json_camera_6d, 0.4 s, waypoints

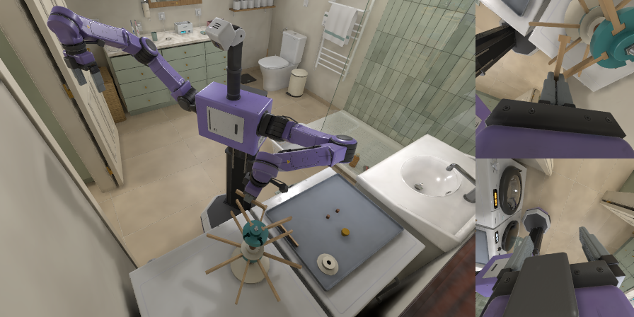R -558 -281 882, -4 71 70, -88 -35 31, 94. L 42 147 867, -23 61 76, -46 62 -64, 7. Base. Camera 1022, 4 -71 -70
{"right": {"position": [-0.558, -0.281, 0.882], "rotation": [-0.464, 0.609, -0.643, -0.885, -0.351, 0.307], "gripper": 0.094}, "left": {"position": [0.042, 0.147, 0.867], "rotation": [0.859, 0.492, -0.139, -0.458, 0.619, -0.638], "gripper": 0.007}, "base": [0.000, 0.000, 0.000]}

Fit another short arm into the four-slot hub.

{"right": {"position": [-0.558, -0.281, 0.882], "rotation": [-0.464, 0.610, -0.642, -0.885, -0.349, 0.308], "gripper": 0.094}, "left": {"position": [-0.022, 0.189, 0.762], "rotation": [0.963, -0.036, 0.266, 0.216, 0.694, -0.687], "gripper": 0.000}, "base": [0.000, 0.000, 0.000]}
